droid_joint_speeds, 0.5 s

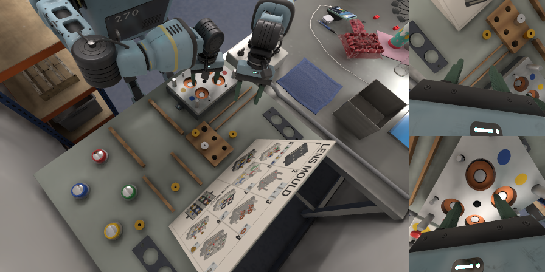R joints 122 1 -96 90 -86 84 -66, 441 75 51, 1 0 -100, -43 -90 -1, 74. L joints 112 36 -77 93 81 -75 11, 610 128 103, 30 -30 -91, -71 -71 0, 58. Torso joints 387. Base. Camera 836 -252 712, -29 27 -92, 57 82 6

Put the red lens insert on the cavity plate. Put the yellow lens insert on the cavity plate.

[0.06, 0.03, 0.05, 0.01, 0.05, 0.05, -0.05, 0.48, 0.00, 0.00, 0.00, 0.00, 0.00, 0.00, 0.00, 0.47, 0.000, 0.000, 0.000, 0.000]
